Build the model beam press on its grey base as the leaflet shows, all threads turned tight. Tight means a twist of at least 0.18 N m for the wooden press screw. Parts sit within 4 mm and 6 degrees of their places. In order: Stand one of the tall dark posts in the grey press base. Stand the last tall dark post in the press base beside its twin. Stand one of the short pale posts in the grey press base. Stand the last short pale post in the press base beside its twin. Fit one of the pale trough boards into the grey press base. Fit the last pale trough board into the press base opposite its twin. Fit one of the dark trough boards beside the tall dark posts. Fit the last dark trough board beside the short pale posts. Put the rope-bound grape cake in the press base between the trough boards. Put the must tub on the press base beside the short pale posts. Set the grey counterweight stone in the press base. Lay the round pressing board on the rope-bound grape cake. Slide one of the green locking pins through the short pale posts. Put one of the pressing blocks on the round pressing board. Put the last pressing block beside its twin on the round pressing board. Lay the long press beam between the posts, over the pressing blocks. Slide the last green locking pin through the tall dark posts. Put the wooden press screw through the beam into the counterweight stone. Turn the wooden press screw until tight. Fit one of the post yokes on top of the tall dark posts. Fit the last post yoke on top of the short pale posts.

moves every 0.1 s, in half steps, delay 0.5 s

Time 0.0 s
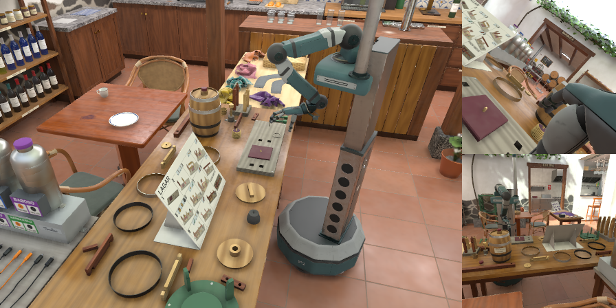C535 R569730641453588494412453500096t515488623i521606624m504606625e556633645

hold
Rm500498500
Ri498500500m500481499
Ri496500500m500456485
Ri495500500m501446462
Rm502461457
Ri498500500m502484470
Rm501496488
Rm500499493
Rt500501500i500499500
R494498519502506498500t500512501i500489501m500500497
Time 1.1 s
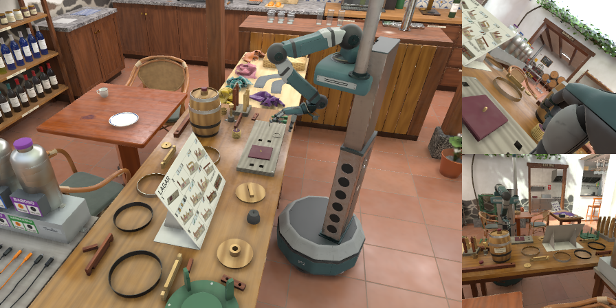C535 R569730641453588494412453500073t515488623i516604624m505548590e556634645

R487494546504518496500t500513501i500487501
R481492572503526494500t500514501i500486501
R481490592503532492500t500513500i500486500
R486490602505536491500t500513500i500487500
R495488605505536491500t500513500i500488500
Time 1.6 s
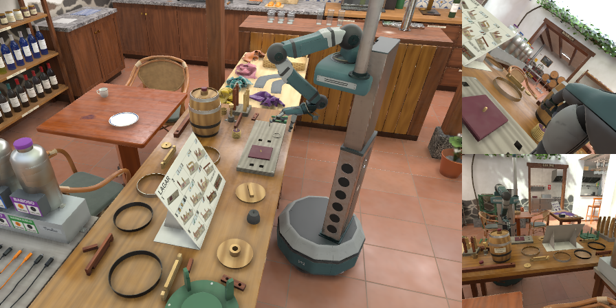C535 R568730643453588496412453502066t515492624i516601625m506544575e556633647

R505488608503536490500t500510500i500495500
R513488607503536490500t500502500i500496500
R521488606501534490500t500502500
R529488606501534490500i500496500
R537488603501534490500t501512498i501488498m500500497
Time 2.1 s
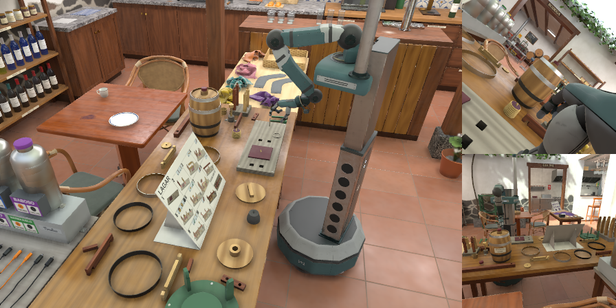C535 R565727667461591511413459527033t515513624i516578625m506544574e558621673

R544490598499532490500t500505499i500495499m500500499
R552490595499532490500t500499500i499504500m500500501
R560488592499532490500t499495501i499507501
R565488588499532490500
R571488583497530490500
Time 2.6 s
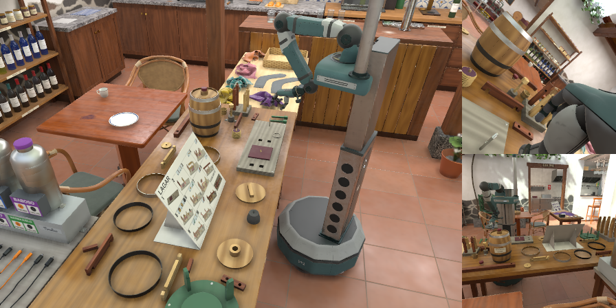C535 R571724696475594522422467554022t516521624i516571625m506544574e571608700

R576488579497530492500t500499500
R582488574497530492500
R587488567495530492500
R593488561495530492500
R596488555495530492500
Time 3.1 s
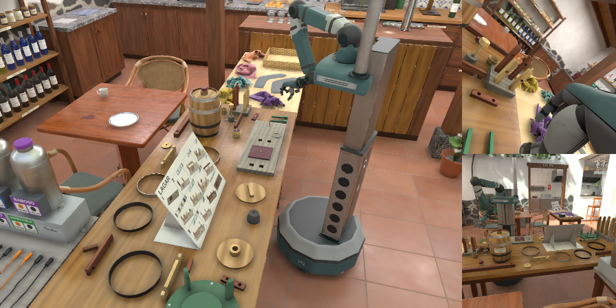C535 R588721720491596525439475575024t515520624i515574625m506544574e593597718

R598488550495528494500
R601488542493528495500
R604488536493528495500
R608486529493528495500
R609486523493528495500
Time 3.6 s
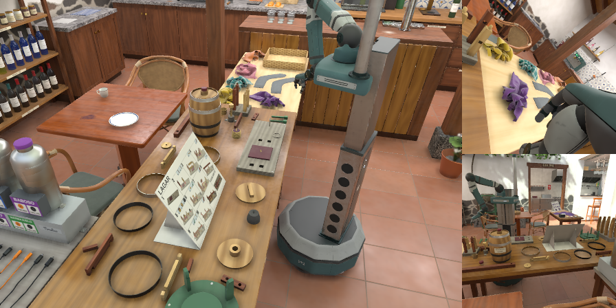C535 R611718737504598521461482590025t515519624i515574625m506544574e617587726

R612488515493528495500
R611488509494526497500
R611488503492526497500
R612488495492526497500
R611488489494526497500
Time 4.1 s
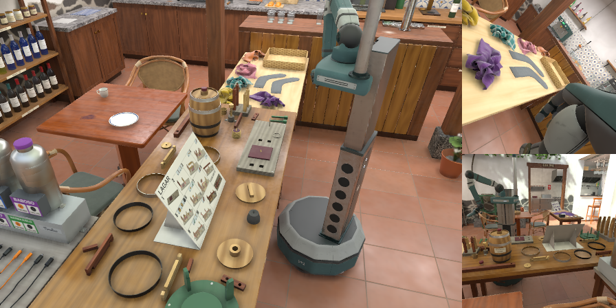C535 R639715746512598513486489598025t515519624i515574625m506544574e641579726

R607488483494526499500
R594488480494522499500
R578490480494518499500
R551494485496512498500
R523498492
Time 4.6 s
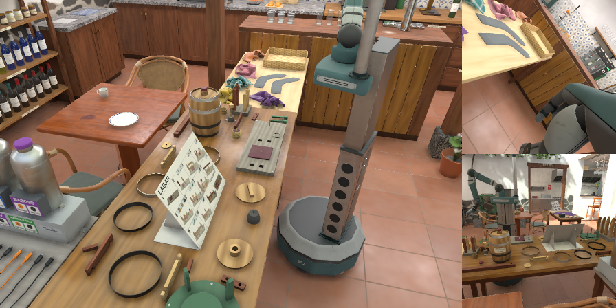C535 R669712746517599502510496599025t515519624i515574625m506544574e662572719

hold
hold
R500500500500500500500
B500500502
B500500507
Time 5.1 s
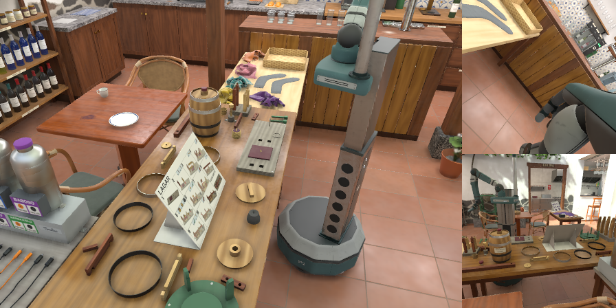C535 R685710742517599496524500597025t515519624i515574625m506544574e672569713

B500500514
B500500521
B500500527
B500500533
B500500540
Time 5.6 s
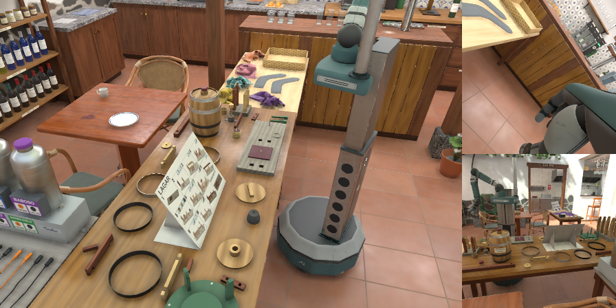C535 R685710742517598496524500597025t515519624i515574625m506544574e672569713

B500500546
R498500500 B500500551
B500500556
B500500561
B500500566
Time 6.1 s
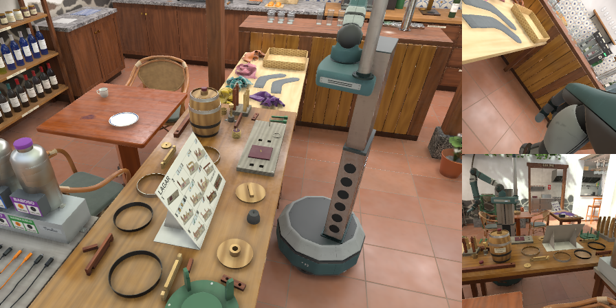C535 R673710745517598498513500599025t515519624i515574625m506544574e664569715

B500500570
B500500574
B500500577
B500500579
B500500580
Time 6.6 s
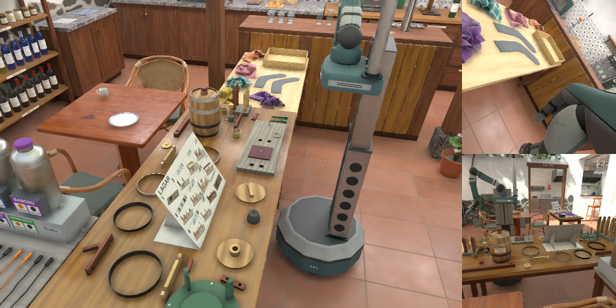C535 R650710747517598502491500600025t515519624i515574625m506544574e647569716

B500500583
R498500499 B500500583
B500500584
B500500584
B500500584
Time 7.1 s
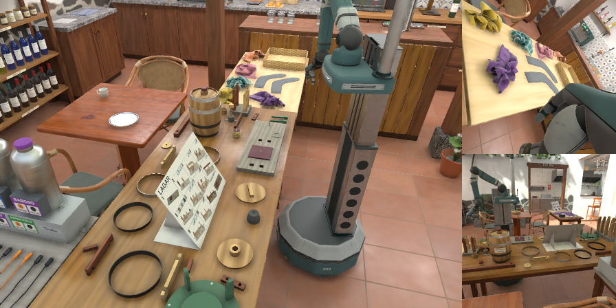C535 R619710742516598507462500592025t515519624i515574625m506544574e625569711

B500500582
B500500580
B500500578
B500500576
B500500572
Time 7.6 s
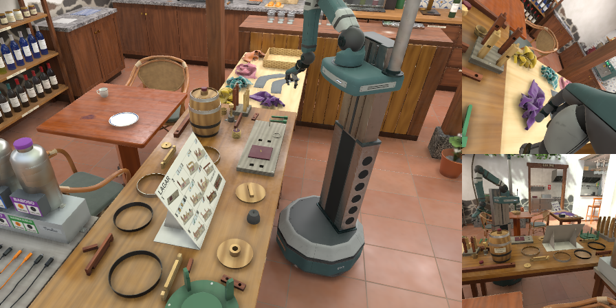C535 R588710726513599511435500576025t515519624i515574625m506544574e604569699

B500500567
B500500563
R500498500 B500500559
B500500555
R500500500 B500500549
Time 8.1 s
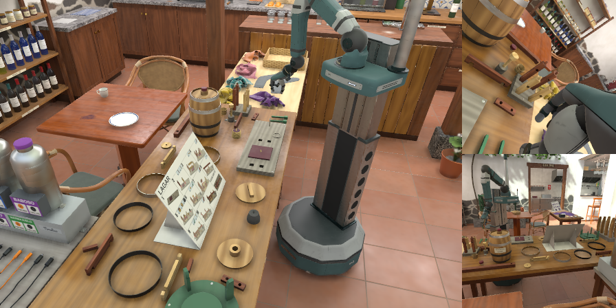C535 R566710704509598515415500553025t515519624i515574625m506544574e589569683

B500500543
B500500536
R500500500 B500500530
B500500524
B500500518
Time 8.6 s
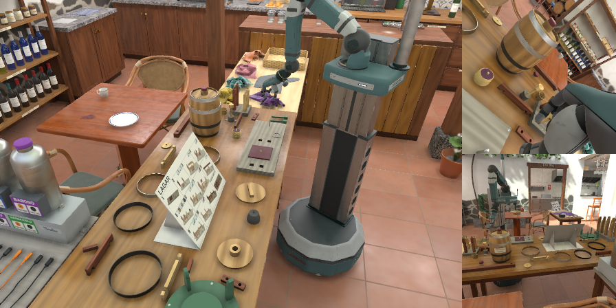C535 R554710684506598516406500534025t515519624i515574625m506544574e582569668

R500500502 B500500511
B499500504
B491500500
B477500499
B462500499
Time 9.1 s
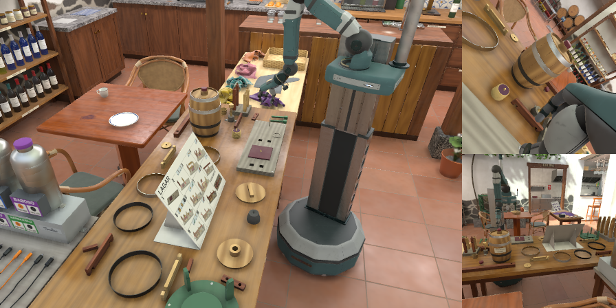C535 R550710673504598517403500523025t515519624i515574625m506544574e579569660

B452500499
B447500499
B447500500
B453500500
B465500500
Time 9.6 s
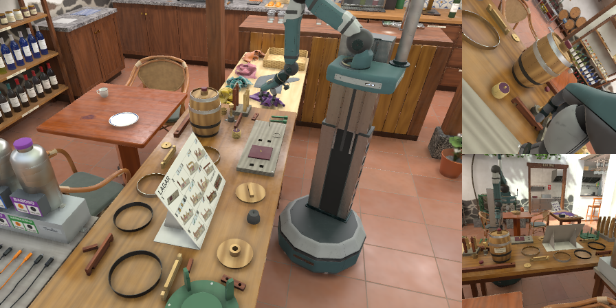C535 R555710680504598517403500523025t515519624i515574625m506544574e584569667

B480500500
B493500499
B500500497
B501500496
hold
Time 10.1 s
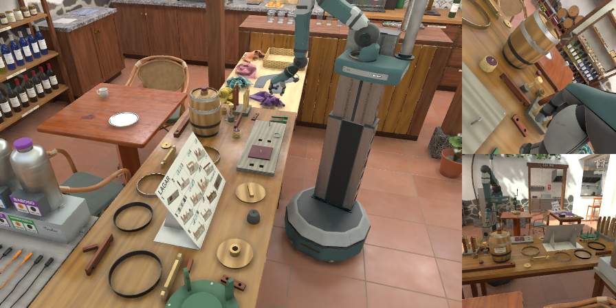C535 R570710703504599517403500523025t515519624i515574625m506544574e598569689

hold
hold
hold
E497500
E483498
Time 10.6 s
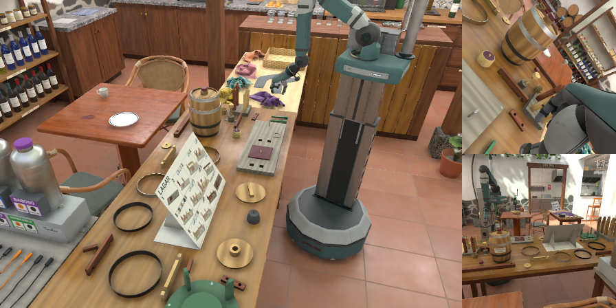C535 R570710704504598517403500524025t515519624i515574625m506544574e599569691

E458495
E428491
E398487
E373484
E353481
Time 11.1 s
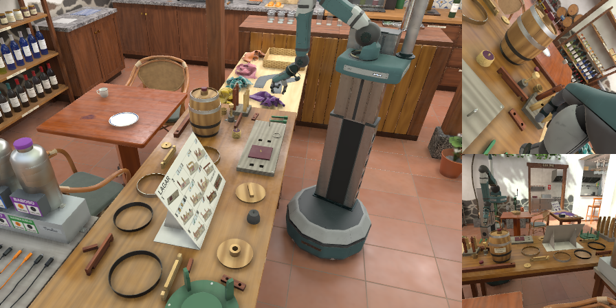C535 R570710704504598517403500524025t515519624i515574625m506544574e599569691

E341480
E336479
E341480
E353482
E374484
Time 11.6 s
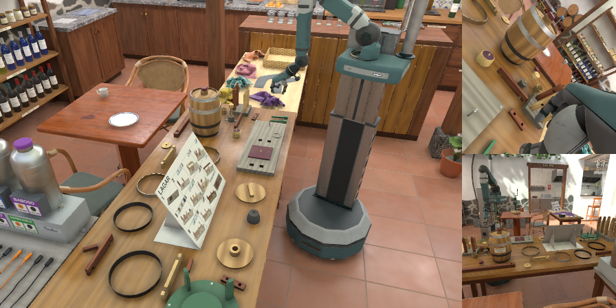C535 R570710704504598517403500524025t515519624i515574625m506544574e599569691

E400487
E432491
hold
hold
hold
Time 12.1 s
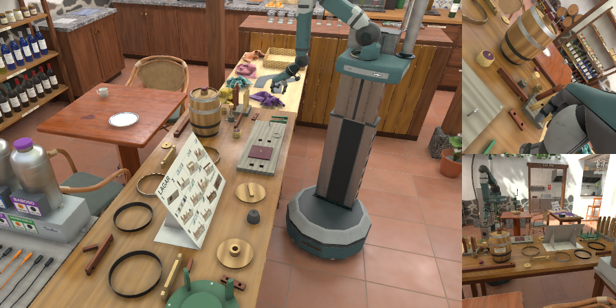C535 R570710704504598517403500524025t515519624i515574625m506544574e599569691

hold
hold
hold
hold
R466500518
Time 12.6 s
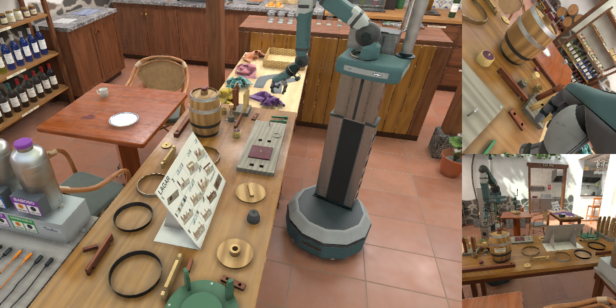C535 R570710704504598517403500524025t515519624i515574625m506544574e599569691

R431500536
R414500545
R411500547
R411500547
R411498547
R411498547
R411500547
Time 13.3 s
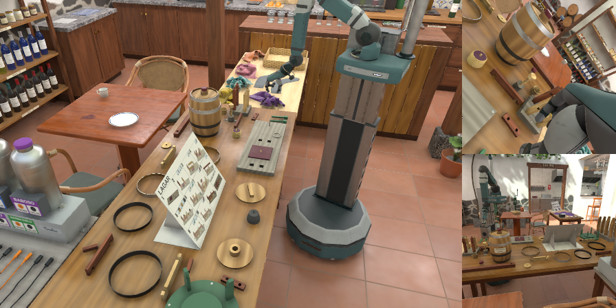C535 R558710711504598517403500524025t515519624i515574625m506544574e599571692

R411500547500502502500
R411498547
R411498547
R416500544
R429500538
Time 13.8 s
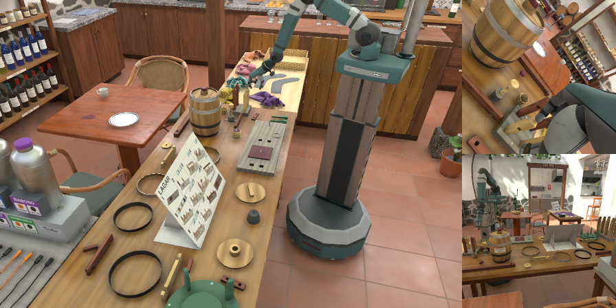C535 R534710724505598517403501524025t515519624i515574625m506544574e595579694

R446500529
R470500517
hold
R500498500
hold
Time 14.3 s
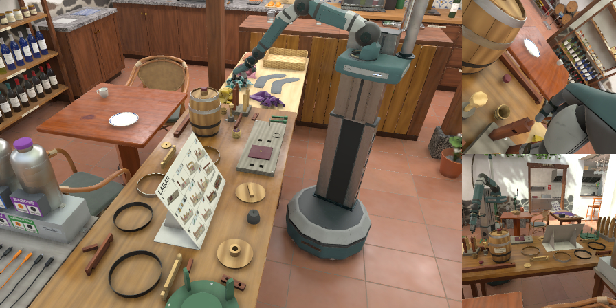C535 R511710736505599517403500525025t515519624i515574625m506544574e590593696

R500504498
R500526498
R500546500
R500548500
R500540500500500500500
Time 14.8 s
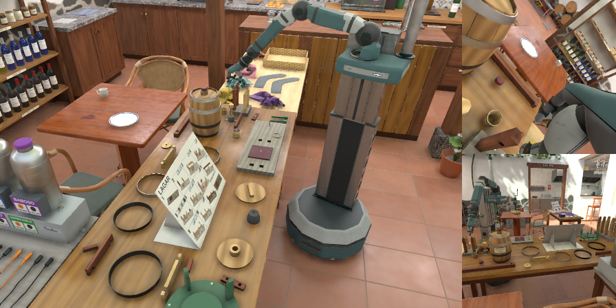C535 R507710738504598517403500525025t515519624i515574625m506544574e590596697

R500530500
R502522500
R500512500
hold
hold
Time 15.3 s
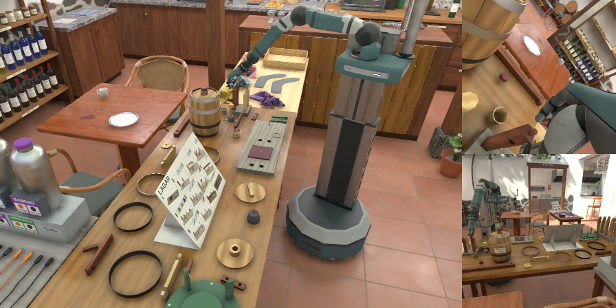C535 R507720738504598517403500525025t515519624i515574625m506544574e588604697

hold
Rt500505500i500496500
hold
Rt500505500i500496500
Rt500504500i500496500
Rt500504500i500496500
Rt500504500i500496500
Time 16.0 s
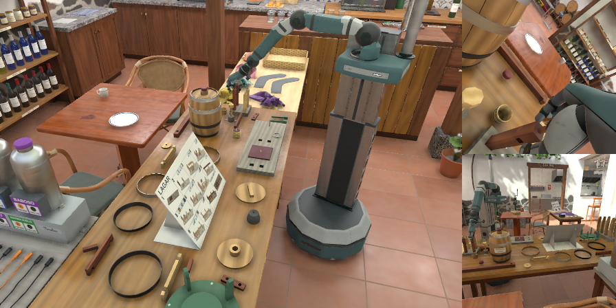C535 R507723738504598517403500525024t515519624i515574625m506544574e588607698

Rt500504500i500496500
Rt500504500i500496500
Rt500504500i500495500
Rt500504500i500495500
Rt500502499i500497499
